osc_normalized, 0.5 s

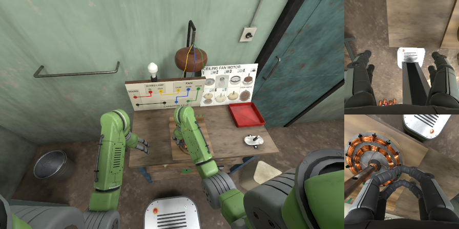R 447 -98 99, 0 0 -100, -43 90 0, 0, tips 18 -5 145, 18 5 146, -18 6 145, -18 -4 145. L 380 159 187, 0 0 -100, 0 -100 0, 126, tips 18 74 147, 18 -74 147, -18 -74 147, -18 74 147. Base. Camera 106 -8 825, 59 -6 -80, -11 -99 0

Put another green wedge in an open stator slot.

[0.007, 0.002, -0.004, 0.000, 0.000, 0.000, 1.00, 0.000, 0.000, 0.000, 0.000, 0.000, 0.000, 0.000, 0.000, 0.000, 0.000, 0.000, 0.000, 0.000, 0.000, 0.000, 0.000, 0.000, 0.000, -1.00, 0.000, 0.000, 0.000, 0.000, 0.000, 0.000, 0.000, 0.000, 0.000, 0.000, 0.000, 0.000, 0.000, 0.000, 0.000]
